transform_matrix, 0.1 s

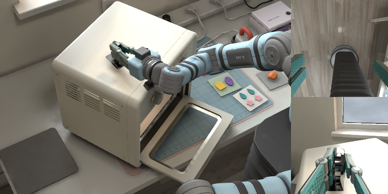R 335 -571 1186, 17 -96 -22, -98 -17 -2, 18. L 537 85 1255, 0 0 -100, 0 -100 0, 120. Camera 809 365 2195, -34 -56 -76, -86 51 1
right matrix: 0.022 -0.985 0.173 0.335 -0.223 -0.174 -0.959 -0.571 0.975 -0.017 -0.224 1.186; gripper: 0.018
left matrix: 1.000 0.001 -0.002 0.537 0.001 -1.000 0.001 0.085 -0.002 -0.001 -1.000 1.255; gripper: 0.120

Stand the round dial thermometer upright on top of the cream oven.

right matrix: 0.043 -0.987 0.156 0.336 -0.298 -0.162 -0.941 -0.573 0.953 -0.006 -0.301 1.171; gripper: 0.000
left matrix: 1.000 0.001 -0.003 0.537 0.001 -1.000 0.001 0.085 -0.003 -0.001 -1.000 1.255
